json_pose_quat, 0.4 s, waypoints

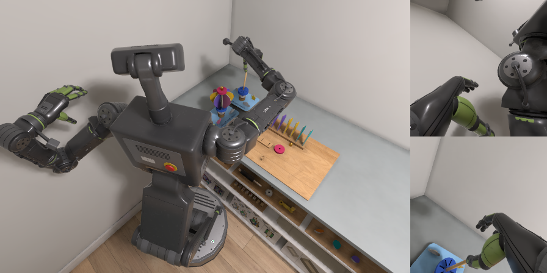R 655 -169 231, 17 -6 -98, 90 -39 18, 64, tips 15 7 125, 23 86 126, 6 86 125, -10 40 66, -21 39 60. L 9 344 373, 69 14 -71, -73 17 -66, 96, tips 15 12 123, 21 -106 124, 4 -106 125, -13 -107 122, -28 -104 102. Base. Camera -345 -292 879, 57 23 -79, 33 -94 -4
{"right": {"position": [0.655, -0.169, 0.231], "rotation": [0.074, 0.831, 0.549, 0.053], "gripper": 0.064, "thumb": [0.015, 0.007, 0.125], "index": [0.023, 0.086, 0.126], "middle": [0.006, 0.086, 0.125], "ring": [-0.010, 0.040, 0.066], "little": [-0.021, 0.039, 0.060]}, "left": {"position": [0.009, 0.344, 0.373], "rotation": [0.328, -0.615, 0.692, -0.189], "gripper": 0.096, "thumb": [0.015, 0.012, 0.123], "index": [0.021, -0.106, 0.124], "middle": [0.004, -0.106, 0.125], "ring": [-0.013, -0.107, 0.122], "little": [-0.028, -0.104, 0.102]}, "base": [0.000, 0.000, 0.000]}

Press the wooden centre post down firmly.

{"right": {"position": [0.655, -0.170, 0.249], "rotation": [0.075, 0.831, 0.549, 0.052], "gripper": 0.065, "index": [0.024, 0.086, 0.126], "middle": [0.006, 0.087, 0.125], "ring": [-0.010, 0.040, 0.065], "little": [-0.021, 0.039, 0.059]}, "left": {"position": [0.010, 0.344, 0.373]}}
